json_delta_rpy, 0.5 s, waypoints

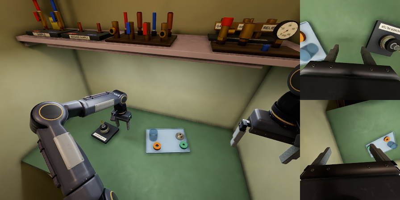R 356 -164 416, 0 0 -100, 0 100 0, 110. L 464 410 129, -5 0 -100, -9 100 0, 63. Base. Camera 52 37 742, 73 33 -60, 41 -91 0

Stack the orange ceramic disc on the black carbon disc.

{"right": {"position": {"x": 0.0, "y": -0.5, "z": -0.1}, "rotation": {"roll": 0.0, "pitch": -0.1, "yaw": 0.0}}, "left": {"position": {"x": 24.5, "y": -196.4, "z": -61.1}, "rotation": {"roll": 0.0, "pitch": -2.4, "yaw": 0.1}}}
